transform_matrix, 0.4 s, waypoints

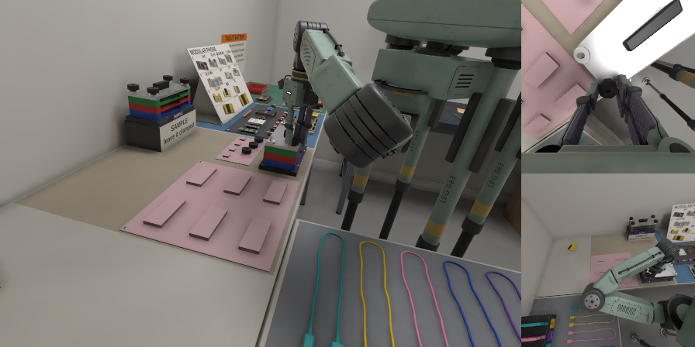R 407 -147 108, 0 0 -100, -99 -13 0, 29. Base. Camera 867 466 381, -45 -76 -46, -88 47 9
matrix: 0.133 -0.991 0.001 0.407 -0.991 -0.133 0.000 -0.147 0.000 -0.001 -1.000 0.108; gripper: 0.029
base: 0.000 0.000 0.000

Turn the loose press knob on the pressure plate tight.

matrix: 0.307 -0.952 0.001 0.406 -0.952 -0.307 0.000 -0.147 0.000 -0.001 -1.000 0.108; gripper: 0.044
